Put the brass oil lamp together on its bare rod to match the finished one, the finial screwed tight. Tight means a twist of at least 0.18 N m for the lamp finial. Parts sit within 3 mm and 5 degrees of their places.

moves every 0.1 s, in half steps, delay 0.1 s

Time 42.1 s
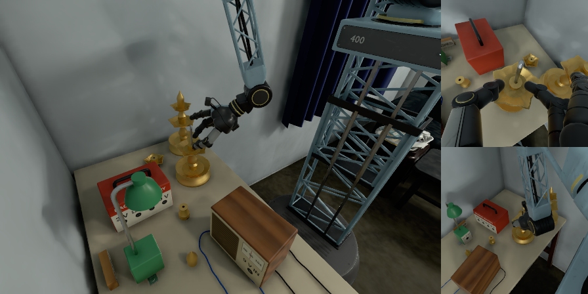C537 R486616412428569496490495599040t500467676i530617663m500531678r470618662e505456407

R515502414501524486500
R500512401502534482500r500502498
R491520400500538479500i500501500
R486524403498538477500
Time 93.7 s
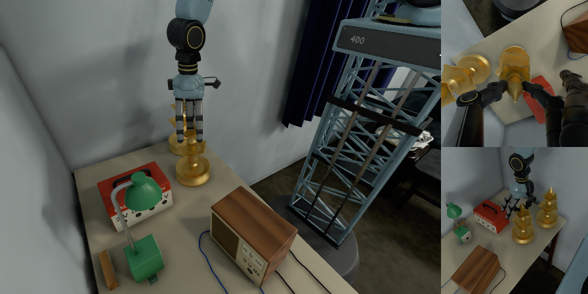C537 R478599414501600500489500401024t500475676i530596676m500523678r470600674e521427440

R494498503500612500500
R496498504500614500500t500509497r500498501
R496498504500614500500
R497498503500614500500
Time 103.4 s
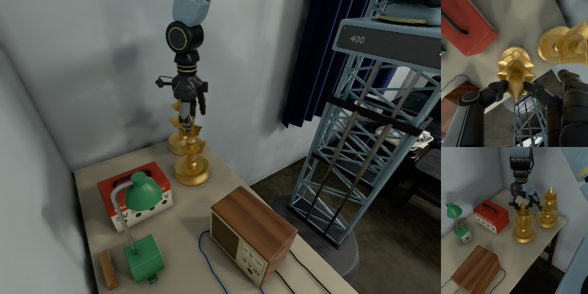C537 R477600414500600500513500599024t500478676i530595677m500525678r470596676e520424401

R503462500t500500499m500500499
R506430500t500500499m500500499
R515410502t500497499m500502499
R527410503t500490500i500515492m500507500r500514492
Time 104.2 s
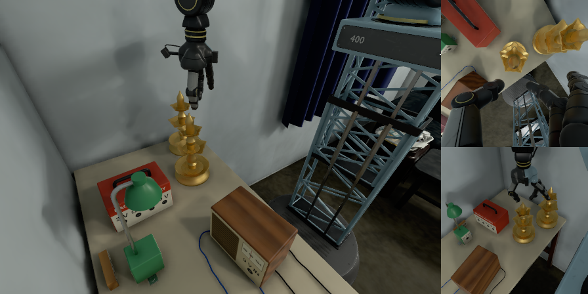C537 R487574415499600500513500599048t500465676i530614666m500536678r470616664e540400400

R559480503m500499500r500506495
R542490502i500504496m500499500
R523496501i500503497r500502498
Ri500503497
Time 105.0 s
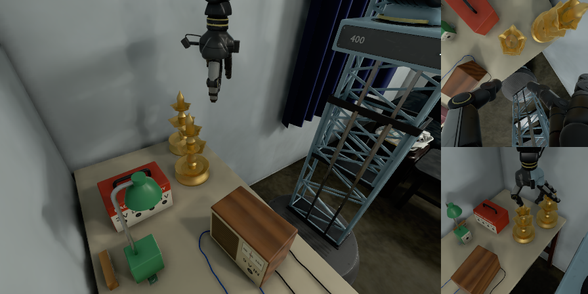C537 R499570415500600500513500599050t500462676i530624658m500535678r470621660e545396400

hold
hold
hold
hold
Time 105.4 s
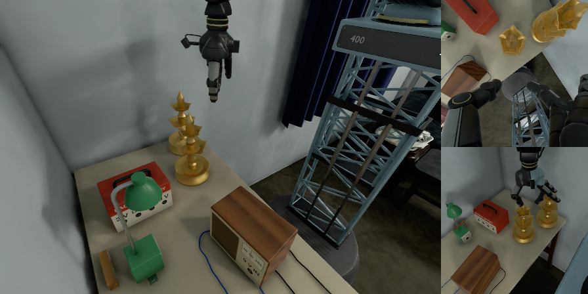C537 R499570415500600500513500599050t500462676i530625657m500535678r470622660e545396400

hold
hold
hold
hold
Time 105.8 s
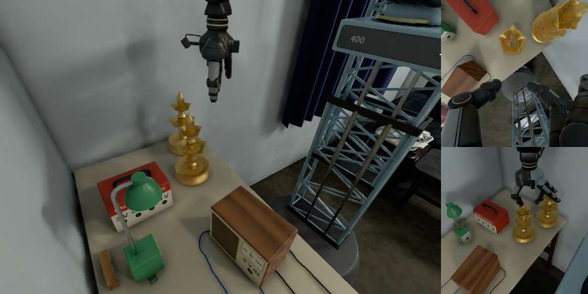C537 R499570415500600500513500599050t500462676i530625657m500535678r470622660e545396400

done
